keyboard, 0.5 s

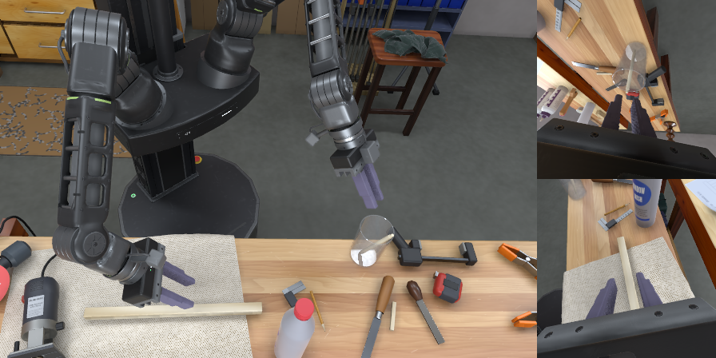R -106 825 339, 56 83 4, 6 1 -100, 37. L 283 732 525, 47 78 -40, 59 6 80, 18. Camera 940, 6 79 61, 100 -7 0

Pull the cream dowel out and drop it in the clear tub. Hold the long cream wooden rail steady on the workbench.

esc
